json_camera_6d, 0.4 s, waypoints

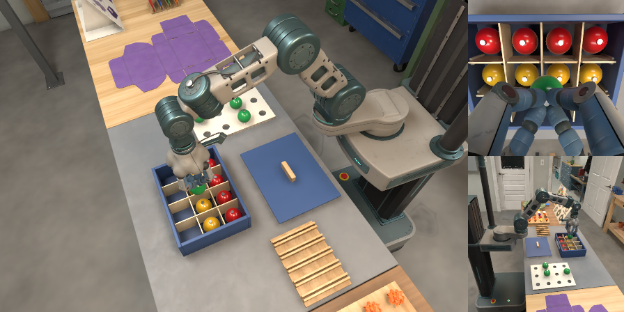R -109 66 911, 7 57 82, -37 78 -51, 7, tips 0 -13 157, 14 0 157, 0 13 157, -12 0 157. Base. Camera 931, -7 -57 -82
{"arm": {"position": [-0.109, 0.066, 0.911], "rotation": [0.926, 0.267, -0.266, -0.370, 0.778, -0.507], "gripper": 0.007, "thumb": [0.000, -0.013, 0.157], "index": [0.014, 0.000, 0.157], "middle": [0.000, 0.013, 0.157], "ring": [-0.012, 0.000, 0.157]}, "base": [0.000, 0.000, 0.000]}

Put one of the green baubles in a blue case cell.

{"arm": {"position": [-0.128, 0.146, 0.869], "rotation": [0.929, 0.264, -0.259, -0.364, 0.775, -0.516], "gripper": 0.000, "thumb": [0.000, -0.012, 0.156], "index": [0.010, 0.000, 0.156], "middle": [0.000, 0.010, 0.156], "ring": [-0.009, 0.000, 0.156]}, "base": [0.000, 0.000, 0.000]}
